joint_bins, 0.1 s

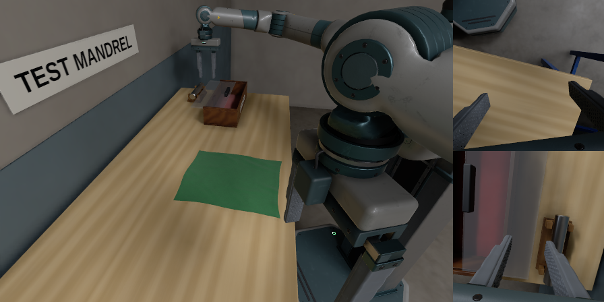R joints 93 80 -86 78 -90 96 -70, 508 -702 135, 0 2 -100, 92 -39 -1, 53. L joints 97 59 -80 120 -78 102 -117, 497 315 210, 0 0 -100, 0 100 0, 128. Torso joints 697. Base. Camera 654 478 519, -17 -80 -58, -98 20 0

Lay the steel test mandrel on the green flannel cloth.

128 120 128 109 127 128 117 106 128 128 128 128 128 128 128 255 128 128 128 128
